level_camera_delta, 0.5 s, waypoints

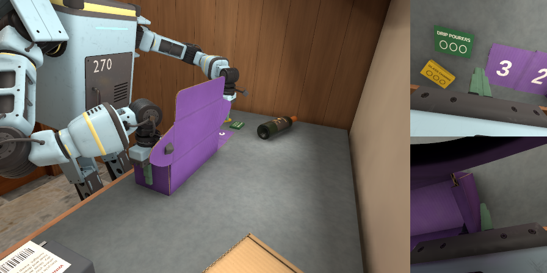R -150 412 596, 1 100 0, -46 0 -89, 10. L 120 388 1111, 1 100 0, -46 0 -89, 0. Base. Camera 450, 1 41 91, 100 -3 0

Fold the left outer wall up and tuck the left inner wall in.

R500502499501500500499 L494552486500500500500
